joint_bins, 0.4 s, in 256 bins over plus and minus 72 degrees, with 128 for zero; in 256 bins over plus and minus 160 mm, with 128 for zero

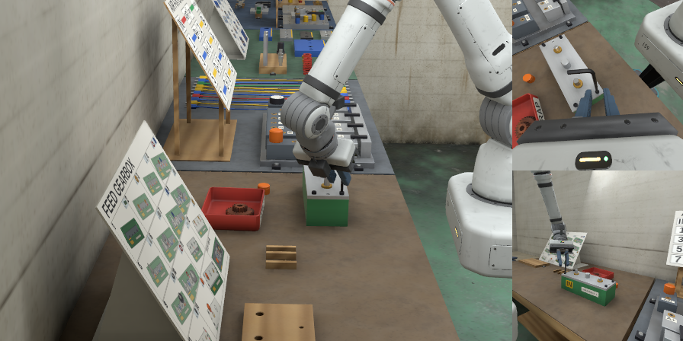R joints -25 28 120 -28 70 157, 402 53 110, -29 -62 -73, -91 40 2, 21. Torso joints 525. Base. Camera 408 1660 672, 9 -94 -33, -99 -10 1

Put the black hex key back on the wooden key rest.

130 127 131 126 126 128 0 128 128 128 128
